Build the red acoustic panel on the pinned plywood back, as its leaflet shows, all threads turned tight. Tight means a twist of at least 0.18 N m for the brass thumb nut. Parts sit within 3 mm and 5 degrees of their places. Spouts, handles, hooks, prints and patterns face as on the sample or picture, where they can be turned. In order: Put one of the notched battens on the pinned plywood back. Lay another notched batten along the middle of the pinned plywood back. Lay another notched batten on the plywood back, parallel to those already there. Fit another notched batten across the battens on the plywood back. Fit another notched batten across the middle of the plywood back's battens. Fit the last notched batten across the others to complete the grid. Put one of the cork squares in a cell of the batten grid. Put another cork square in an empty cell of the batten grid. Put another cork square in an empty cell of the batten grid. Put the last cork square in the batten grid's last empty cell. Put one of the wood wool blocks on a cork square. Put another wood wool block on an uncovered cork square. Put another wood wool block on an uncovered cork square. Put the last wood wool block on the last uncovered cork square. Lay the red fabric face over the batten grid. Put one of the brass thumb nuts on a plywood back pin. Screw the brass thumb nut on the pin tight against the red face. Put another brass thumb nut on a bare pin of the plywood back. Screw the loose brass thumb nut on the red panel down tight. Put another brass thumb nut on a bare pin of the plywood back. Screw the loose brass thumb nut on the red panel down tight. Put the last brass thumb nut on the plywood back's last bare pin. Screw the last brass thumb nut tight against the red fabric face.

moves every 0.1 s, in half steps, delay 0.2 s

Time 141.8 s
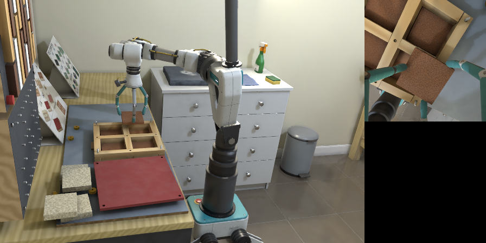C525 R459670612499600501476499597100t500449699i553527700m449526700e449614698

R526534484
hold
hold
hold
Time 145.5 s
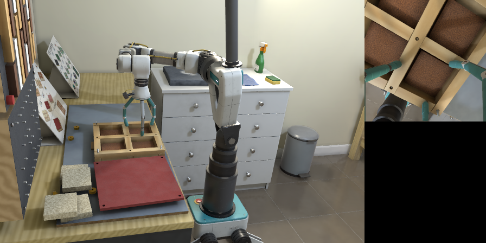C525 R466678605500600500477500597116t500436699i555532699m444533699e447618690

R510490515500544500500
R510494518500548500500
R511496519500550500500
R511498519500550500500
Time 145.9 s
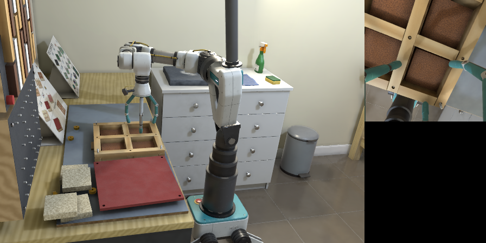C525 R467676608500600500497500600116t500436699i555532699m444533699e447617693

R511498519500552500500
R511498519500552500500
R511498519500552500500e508490525
R511500519500548500500e508492522
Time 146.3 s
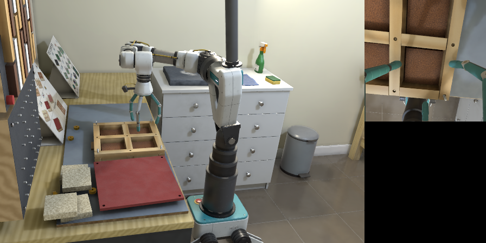C525 R468676611500600500525500597116t500436699i555532699m444533699e448617696

R508508516502542499500
R507516512502532499500
R506528508502522499500
R505536503
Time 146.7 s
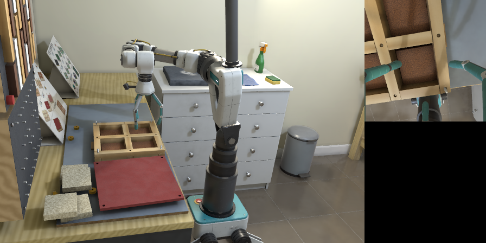C525 R469677614500600500547500588116t500436699i555532699m444533699e449616699

R504538502
R502534499
R501524494
R498512491
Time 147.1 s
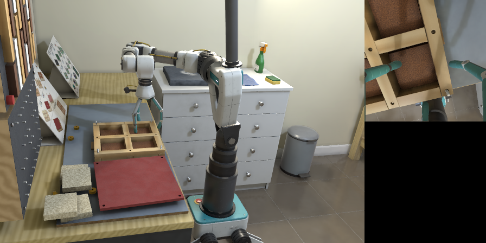C525 R469682615501600500551499586116t500436699i555532699m444533699e449619700

R497504490
R497500490
hold
R501498494
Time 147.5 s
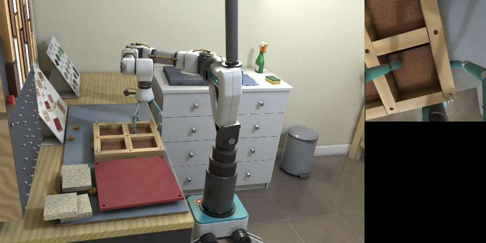C525 R469684613501600500551499586116t500436699i555532699m444533699e449620699

hold
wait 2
R501498494
R499498493
hold
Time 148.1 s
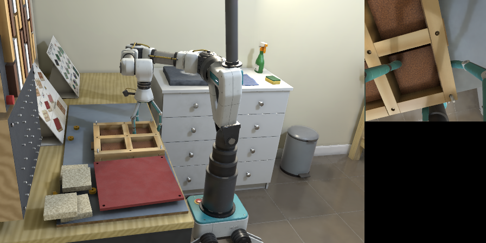C525 R469684613501600500551499586116t500436699i556532699m444533699e448620698

Rm500499500
hold
Ri499499500m501498500
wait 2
Ri499498500m502498500
R500498497
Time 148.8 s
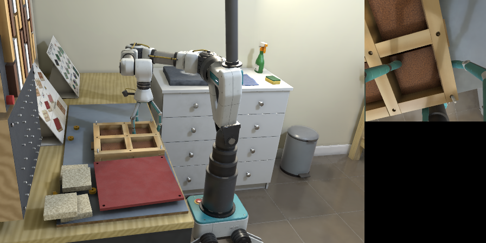C525 R468684612501600500551499586117t500436699i556533699m444533699e448620698

hold
R499498496
Ri498498500m502497500
Rm503497501
Ri498497501m503496501
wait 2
R505498503i497497500m504495500
R509496508
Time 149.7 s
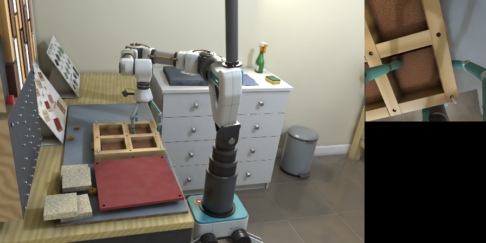C525 R468684612501600500551499586118t500436699i557533700m443533700e448620697

R509482508
R508466506
R504440502
R503422500m502499500
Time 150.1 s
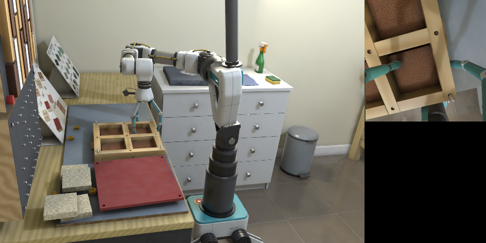C525 R469682613501600500551500586114t500436699i555531700m445530700e449619698

R502418499i500501500m502500500
R502428499i501502500m499502500
R503452500i502502500m498503500
hold
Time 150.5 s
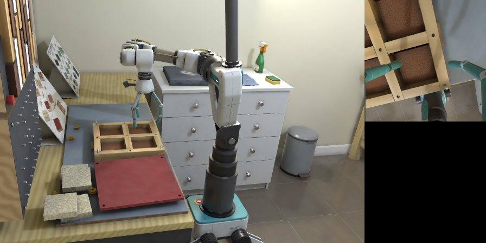C525 R469671613501600500551500586112t500436699i554531700m447530700e449614698

hold
hold
Rm499500500
R503498497
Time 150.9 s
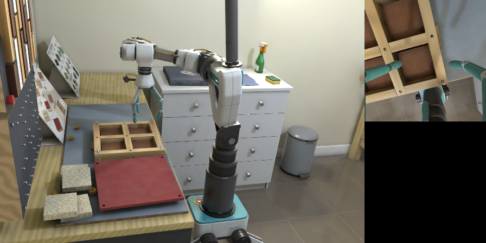C525 R469668614501600500551499586115t500436699i556532700m445532700e449612698

hold
B500505500
B500513500
B501524500
R505498491501500502500 B501534500
B502543500
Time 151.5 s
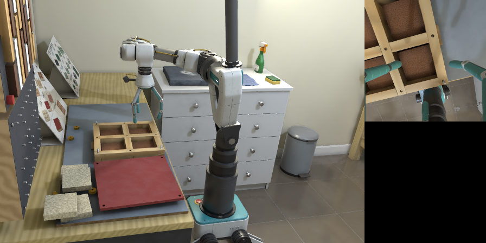C525 R469668611501600500551500586116t500436699i556532700m444532700e449612692

B502550500
B502556499
R502498499 B502561499
B502565500
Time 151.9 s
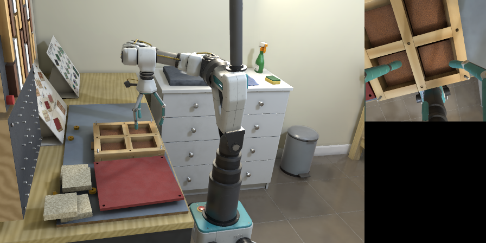C525 R474668592500600500551500586116t500436699i556532700m444532700e453612671

B502568500
B502571500
B502572500
B502570500
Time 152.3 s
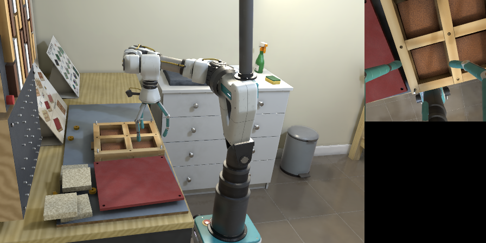C525 R480668565500600500551500586116t500436699i556532700m444532700e460612644

B502567500
B503564500
B502559499
B502552499
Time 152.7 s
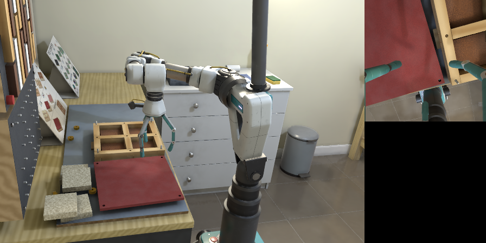C525 R486668536500600500551499586116t500436699i556532700m444532700e466612617

B501545500
B501537500
B501528500
B501518500
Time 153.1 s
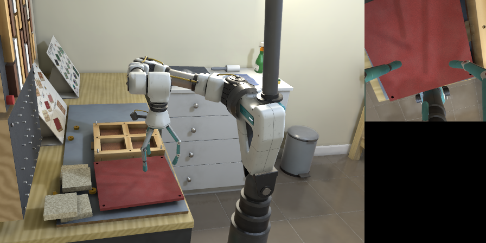C525 R490668516500600500551499586116t500436699i556532700m444532700e471612599

B500508500
hold
hold
hold
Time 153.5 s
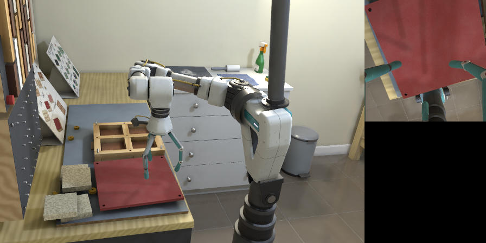C525 R492668509500600501551499586116t500436699i556532700m444532700e472612595

hold
hold
hold
hold
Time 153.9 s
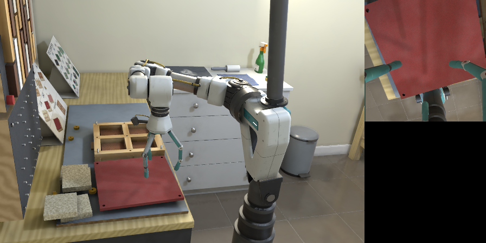C525 R492668510500600500551500586116t500436699i556532700m444532700e472612594

hold
hold
R483498489500506500500t500498500i501501500m499501500
R461500475500514500500i502501500m498501500
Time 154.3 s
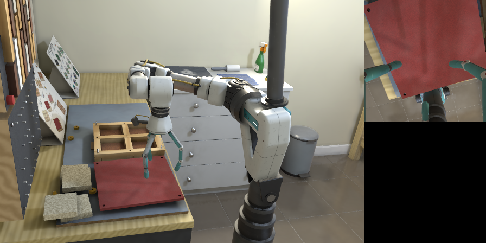C525 R492668510500600500551500586116t500436699i556532700m444532700e472612594

R428500458500524500500t500498500
R403502446500532500500
R384502436501538502500
R374502431500540503500
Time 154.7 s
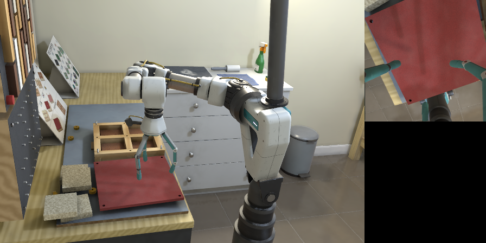C525 R483668505501600500560499580119t500434699i557533700m443533700e471612591

R370502429500542503500
R367502428500542503500
R367502428500542503500
R367502428500544503500
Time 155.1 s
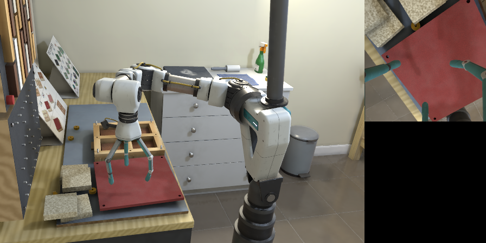C525 R463669494501600501576499565120t500434699i557533700m443533700e469612581

R369500427500544503500
R369500427498544504500
R372500427498542504500
R378502432498540504500
